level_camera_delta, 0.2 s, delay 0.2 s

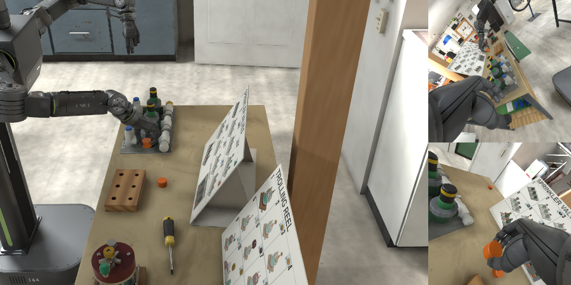R -215 870 1277, 0 100 0, 93 0 37, 23, tips 12 16 105, 21 54 105, 4 50 105, -8 34 48, -18 35 43. L -357 792 1858, 1 100 0, -29 0 96, 31, tips 13 -17 105, 20 -61 105, 6 -61 105, -9 -34 55, -18 -32 50. Base. Camera 995, 0 56 83, 100 -1 0

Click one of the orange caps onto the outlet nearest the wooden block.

R447474596500483500485t502521495i498489496m500491495r499501499l500499501 L500500500t500500500i500501500m500500500r500500499l500500500 B500500500
